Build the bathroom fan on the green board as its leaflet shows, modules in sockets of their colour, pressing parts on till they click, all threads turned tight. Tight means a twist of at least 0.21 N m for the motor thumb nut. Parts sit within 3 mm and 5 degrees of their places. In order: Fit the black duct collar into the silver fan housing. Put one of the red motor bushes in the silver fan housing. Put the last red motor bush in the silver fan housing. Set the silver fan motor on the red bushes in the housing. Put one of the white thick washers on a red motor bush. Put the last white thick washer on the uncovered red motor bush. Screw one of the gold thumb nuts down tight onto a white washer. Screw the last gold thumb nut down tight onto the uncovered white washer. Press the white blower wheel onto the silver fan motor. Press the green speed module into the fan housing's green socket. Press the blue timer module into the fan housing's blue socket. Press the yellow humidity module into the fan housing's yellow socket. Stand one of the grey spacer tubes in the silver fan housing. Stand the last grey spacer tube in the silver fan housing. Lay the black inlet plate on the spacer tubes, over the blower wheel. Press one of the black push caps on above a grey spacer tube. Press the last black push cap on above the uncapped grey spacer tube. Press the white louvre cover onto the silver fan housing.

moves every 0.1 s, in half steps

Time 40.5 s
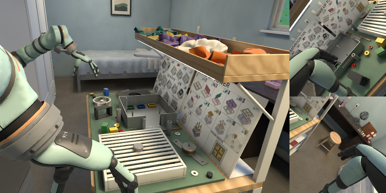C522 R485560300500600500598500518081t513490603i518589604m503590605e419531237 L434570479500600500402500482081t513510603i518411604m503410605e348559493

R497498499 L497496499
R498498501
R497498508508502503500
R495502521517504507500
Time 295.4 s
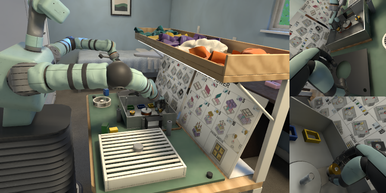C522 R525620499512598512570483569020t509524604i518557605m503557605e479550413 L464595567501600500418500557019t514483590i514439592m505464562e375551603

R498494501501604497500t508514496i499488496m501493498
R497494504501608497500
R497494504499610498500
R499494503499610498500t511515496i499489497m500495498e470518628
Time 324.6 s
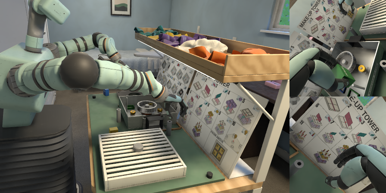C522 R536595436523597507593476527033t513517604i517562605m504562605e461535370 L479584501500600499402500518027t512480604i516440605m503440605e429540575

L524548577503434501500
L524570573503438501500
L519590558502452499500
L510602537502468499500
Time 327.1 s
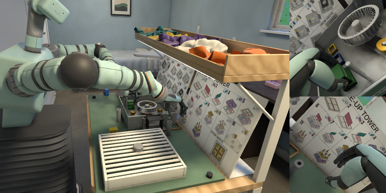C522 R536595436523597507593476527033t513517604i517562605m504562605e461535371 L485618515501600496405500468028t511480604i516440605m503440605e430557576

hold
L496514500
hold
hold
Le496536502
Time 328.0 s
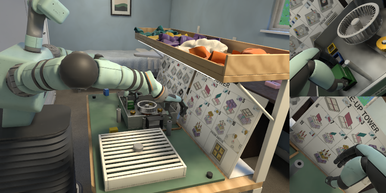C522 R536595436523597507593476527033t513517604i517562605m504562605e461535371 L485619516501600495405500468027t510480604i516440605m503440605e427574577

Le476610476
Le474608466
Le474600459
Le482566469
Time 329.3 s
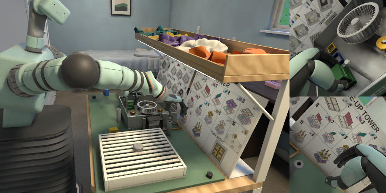C522 R537595436523597507593476527033t513517604i517562605m504562605e461535370 L485619516501600495405499468033t510483604i516437605m503437605e422597570

L497470499t501510500i501492500m500492500
L496454502t502508500i502491500m500491500
L491446509500506500500t502505500i501495500m500495500
L481446519500514500500i501501500m501500500
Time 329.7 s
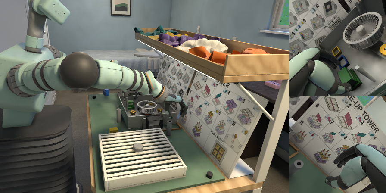C522 R537595436523597507593476527033t513517604i517562605m504562605e461535370 L484610516501600495405499470048t512490604i517429605m503429605e424593571

L460454544503532501500m500503500
L437466569503550501500e421504570
L425482582503560501500e391520572
L422494584503562501500e379522563
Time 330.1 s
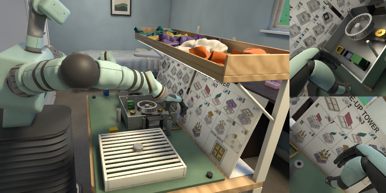C522 R537595436523597507593476527033t513517604i517562605m504562605e461535370 L475603527500600497400500497046t512490604i517432605m503431605e409592585

L422498584503562501500e376516553
L423500585503562501500e379512540
L423500585503564501500e388508527
L423500585502564499500e402504515
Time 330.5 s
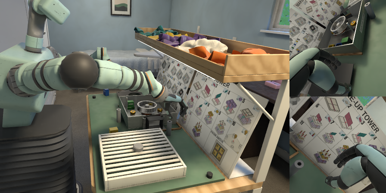C522 R536595436523597507593476527033t513517604i517562605m504562605e461535370 L456603548500600499413500548046t512490604i518432605m503432605e383595594

L423504583502562499500e416502508
L430512577503556501500e434500503
L450526555501540502500e457506495
L471534531501524502500e477516490
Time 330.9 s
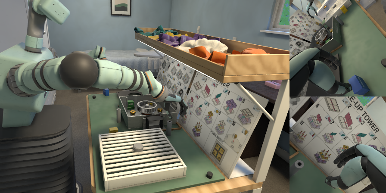C522 R536595437523597507593476527033t513517604i517562605m504562605e461535370 L442606564501600500438501579046t512490604i518432605m503432605e367597595

L487524514
hold
L497500499501500502500
hold
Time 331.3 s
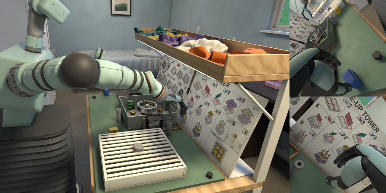C522 R536595437523597507593476527033t513517604i517562605m504562605e461535371 L441610566500600500442500581046t512490604i518432605m503432605e365598594

L497500499
L497518499
L497536499
L497540499
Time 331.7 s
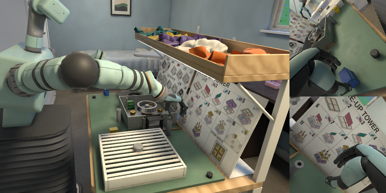C522 R536595437523597507593476527033t513517604i517562605m504562605e461535371 L441613566500600500442500581046t512490604i518432605m503432605e364601592

L497534499
L497520499
hold
hold
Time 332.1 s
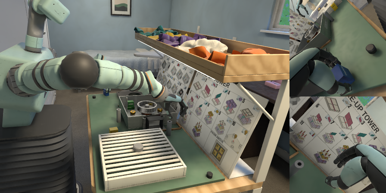C522 R536595437523597507593476527033t513517604i517562605m504562605e461535371 L441619566500600500442500581046t512490604i518432605m503432605e363604590

hold
hold
L500496500
hold
L499496498
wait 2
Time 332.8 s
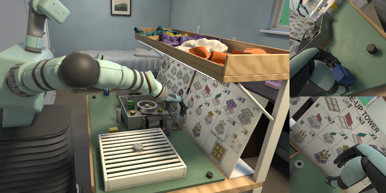C522 R536595437523597507593476527033t513517604i517562605m504562605e461535371 L441619566500600500442500581046t512490604i518432605m503432605e363604590

Lt500497500i500503500m500503500
Lt500492500i500508500m500508500
Lt500488500i500512500m500512500
Lt500489500i500511500m500511500
Lt500497500i500503500m500502500
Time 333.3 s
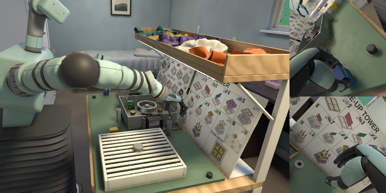C522 R536595437523597507593476527033t513517604i517562605m504562605e461535371 L441619565500600500442500581030t512484605i518441606m503441606e363604590

Lt501487497i500508498m501503498
Lt503473491i500516494m501507496
Lt504463484i499523490m501512495
Lt504465485i499523491
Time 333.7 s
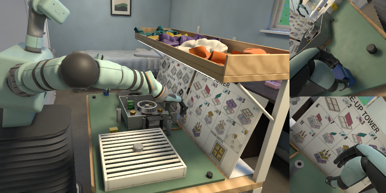C522 R536595437523597507593476527033t513517604i517562605m504562605e461535371 L441619566500600500442500581028t512481604i518441605m504440605e363604590

Lt504464485i499525491m500514496
Lt504465485
hold
hold
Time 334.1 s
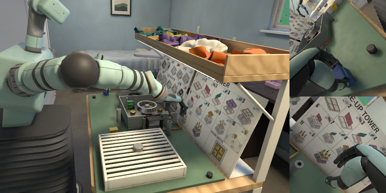C522 R536595437523597507593476527033t513517604i517562605m504562605e461535371 L441619566500600500442500581028t512481604i518441605m503441605e363604590

L501468497e514486511
L504436495500498500500e522464525
L515412485500490500500e534444534
L529398474500480500500e550432535
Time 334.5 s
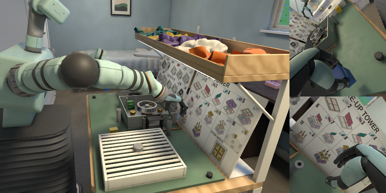C522 R536595437523597506593476527033t513517604i517562605m504562605e461535371 L443607564500600500439500579028t512481604i518441605m503441605e367597595

L551404460500468500500e569434529
L569420446499458498500e585440517
L584444436499450498500e597452504
L590462431499446498500e609462488
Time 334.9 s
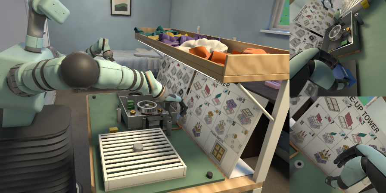C522 R536595437523597506593476527033t513517604i517562605m504562605e461535371 L457591553499600501418498558028t512481604i518441605m503441605e385582599

L595478426498444496500e615474474
L596490425498442496500e619482461
L595500423500442496500e620488444
L594512424500444496500e613492432
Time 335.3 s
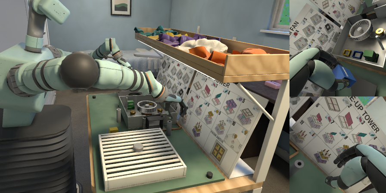C522 R537595436523597506593476527033t513517604i517562605m504562605e461535371 L478589537498600501402498518028t512481604i518441605m503441605e410576591

L591526428500446496500e603500421
L585544433501448497500
L570568443501456497500
L551586455500468496500
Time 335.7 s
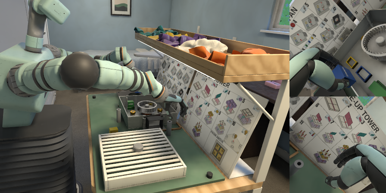C522 R537595436523597507593476527033t513517604i517562605m504562605e461535370 L497599523498600500402498480028t512481604i518441605m503441605e429577574

L527582475500482496500
L508564489
L498536496
L497510499
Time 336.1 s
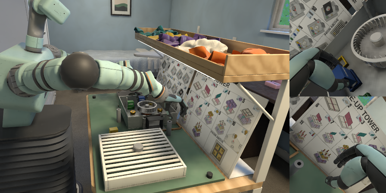C522 R537595436523597507593476527033t513517604i517562605m504562605e461535370 L501613520500600500404500472028t512481604i518441605m503441605e430585569

hold
hold
L498498501500498500500
L497500504
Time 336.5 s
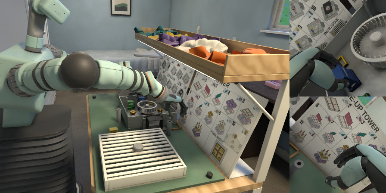C522 R537595436523597507593476527033t513517604i517562605m504562605e461535370 L501613520500600501404500472028t512481604i518441605m503441605e430585568

L497502504
L497504504
L498506501
L498508501
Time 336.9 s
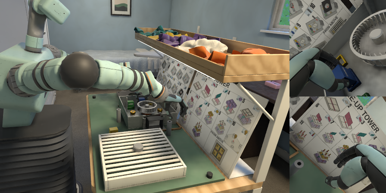C522 R537595436523597507593476527033t513517604i517562605m504562605e461535370 L501615520500600500404500472028t512481604i518441605m503441605e430586569

L498508501501500502500
L496508500
L496510500
L496514500
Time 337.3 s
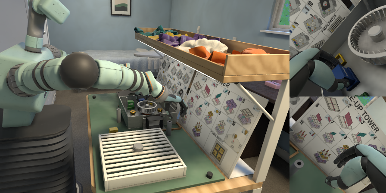C522 R536595436523597507593476527033t513517604i517562605m504562605e461535370 L501617520499600501404500471027t512481604i518441605m503441605e429587568

L496514500
L496516500498500501500
L496520502
L496522502
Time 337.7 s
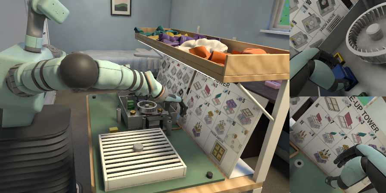C522 R536595436523597507593476527033t513517604i517562605m504562605e461535371 L501618520500600501404500471027t512481604i518441605m503441605e429588568

L496518502
hold
hold
L497512499t503472490i499519494m501510497
L497508499t501490498i500507499m500504499
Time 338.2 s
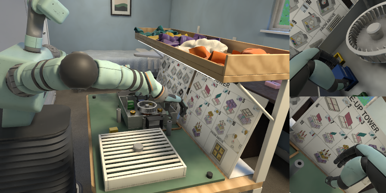C522 R536595436523597507593476527033t513517604i517562605m504562605e461535371 L501618520500600500404500471028t512481604i517441605m503441605e429588568

L496504500t500501500i500499500m500499500
L496500500m500499500
L496496500t500501500i500498500m500498500
L496486500t500502500i500498500m500498500
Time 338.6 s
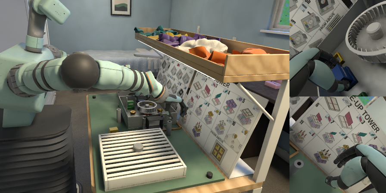C522 R537595436523597507593476527033t513517604i517562605m504562605e461535370 L501619520499600500404499471032t512484604i517439606m503439605e429588568

L496472500t501506500i500495500m500495500
L496456497t501508500i500492500m500492500
L494448488t501505500i500494500m500494500
L487446471500498500500t500502500i500497500m500498500
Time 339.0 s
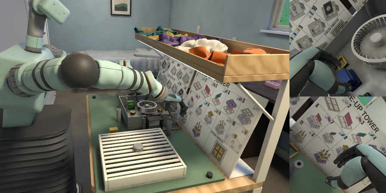C522 R536595436523597507593476527033t513517604i517562605m504562605e461535370 L500611519499600500404499471046t513490604i517432606m503432605e431584568

L477456438t500499500
L465468408500498500500t500499500
L460480392500496500500
L458490389500496500500
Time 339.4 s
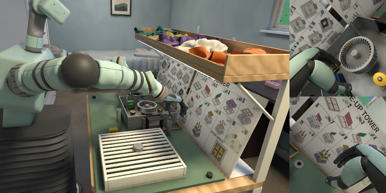C522 R537595436523597507593476527033t513517604i517562605m504562605e461535370 L494604501499600500405499469045t513490604i517431606m503432605e438579558

L458496389500496500500
L458498389
L459496391500496500500
L458496389
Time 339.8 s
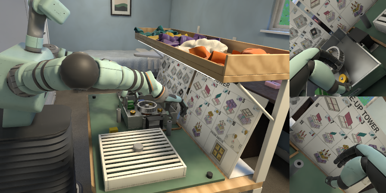C522 R537595436523597507593476527033t513517604i517562605m504562605e461535370 L485604476500600501406500467045t513490604i517431606m503432605e446572540

L456496390497498499500e520434408
L457498392497498499500e512414406
L458502393497496499500e500442396
L461508399e489486400
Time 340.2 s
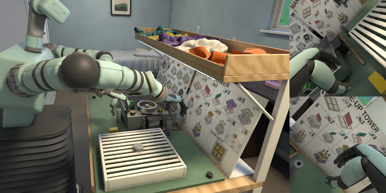C522 R537595436523597507593476527033t513517604i517562605m504562605e461535371 L476605452500600501407501464045t513490604i517431606m503432605e448558518

L471522427498498501500e486524426
L482530457e489538456
L491520482
L496504497
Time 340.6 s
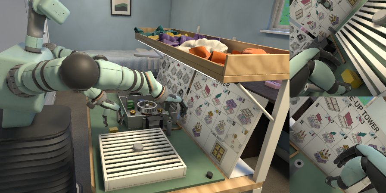C522 R537595436523597507593476527033t513517604i517562605m504562605e461535371 L472610441500600501407500463045t513490604i517431606m503432605e445562506

hold
hold
hold
hold
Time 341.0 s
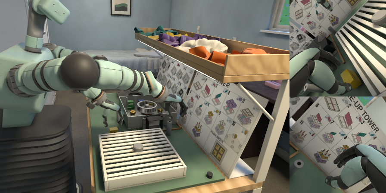C522 R536595436523597507593476527033t513517604i517562605m504562605e461535371 L472610441500600500407500463045t513490604i517431606m503432605e445562506

L497498504
hold
hold
L496496502
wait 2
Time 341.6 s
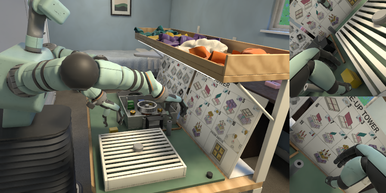C522 R537595436523597507593476527033t513517604i517562605m504562605e461535371 L472610441500600500407500463045t513490604i517431606m503432605e445562507

L496516502e500506500
L497536504e499506498
L499540503e499504498
L498532501e498510496
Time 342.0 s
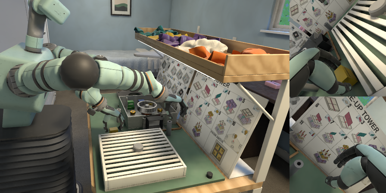C522 R537595436523597507593476527033t513517604i517562605m504562605e461535371 L472618441500600500407500463045t513490604i517431606m503432605e445562506

L496518502e499512498
L496504502
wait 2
Lt500494500i500505500m500506500
Lt500489500i500511500m500512500
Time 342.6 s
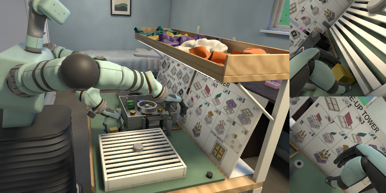C522 R537595436523597507593476527033t513517604i517562605m504562605e461535371 L472620441500600500407500463043t513489604i517432606m503433606e445564506

Lt500488500i500512500m500512500
Lt500497499i500503499m500502499
Lt501485496i500509497m501504497
Lt503471490i500517494m501508496
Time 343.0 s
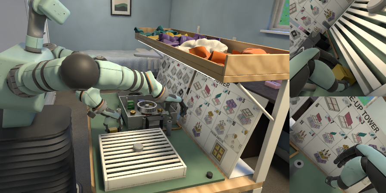C522 R537595436523597507593476527033t513517604i517562605m504562605e461535371 L472620441500600500407500463030t513483604i517440605m503440605e445564506

Lt504465486i500522493m501512496
hold
Lt504465486i498523492m500514496
hold
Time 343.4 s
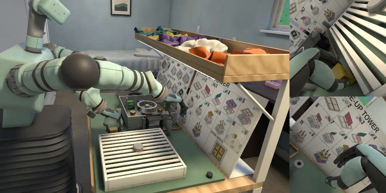C522 R537595436523597507593476527033t513517604i517562605m504562605e461535371 L472620441500600500407500463028t513481604i518440605m504440605e445564506

hold
hold
L500468504e502472504
L504440512500502500500e506442511
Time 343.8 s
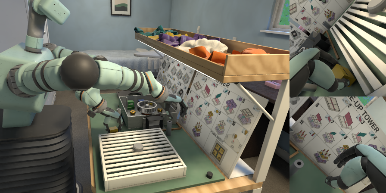C522 R537595436523597507593476527033t513517604i517562605m504562605e461535371 L472619441500600500407500463027t514481604i515440605m503441605e445561506

L512422532
L524416555500502500500
L536426578
L544446594500502500500
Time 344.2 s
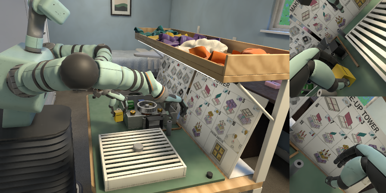C522 R536595436523597507593476527033t513517604i517562605m504562605e461535371 L477601452500600500406500465027t514481604i515440605m503441605e447549518

L548462601t502465485
L549474603502502499500
L549482603502504499500e492526590
L550490605e488540585
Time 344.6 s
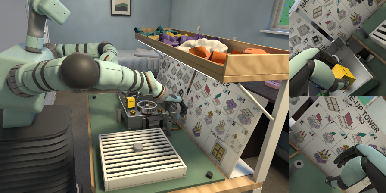C522 R537595436523597507593476527033t513517604i517562605m504562605e461535370 L489595474500600500406500467027t514481604i515440605m503441605e447550539

L551494607500502500500e482546579
L550498605500502500500
L550504605502502499500
L550508605502504499500
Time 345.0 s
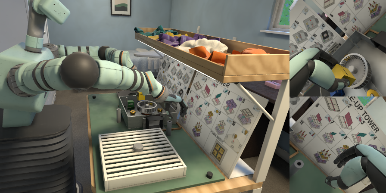C522 R537595436523597507593476527033t513517604i517562605m504562605e461535370 L501596497500600500405500469027t513481604i515440605m503441605e443558556

L549514603t501465485
L547526599500502500500
L541544592500502500500
L533560577
